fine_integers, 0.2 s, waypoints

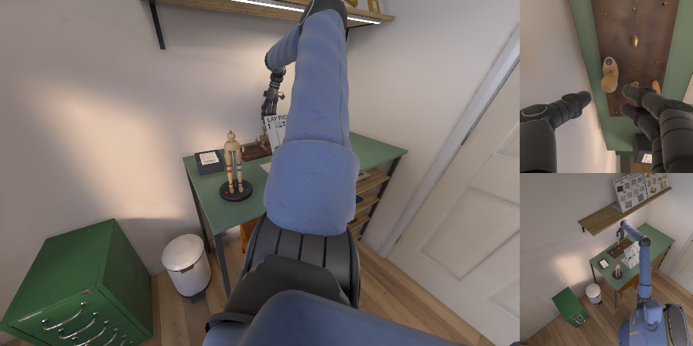R 385 -1124 172, 24 8 -97, -60 80 -8, 45, tips 0 -35 176, 15 33 178, -15 33 178. Base. Head -72 32. Camera 81 -95 460, 26 -80 -54, -95 -31 0
38456,-112425,17245,-9200,27323,48,4527,0,-3463,17646,1517,3325,17774,-1517,3303,17771,0,0,0,-12528,5580

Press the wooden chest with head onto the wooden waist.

38427,-112492,16757,-10369,26819,104,4612,0,-3531,17567,1517,3334,17768,-1517,3315,17767,-1,2,5,-12524,5580
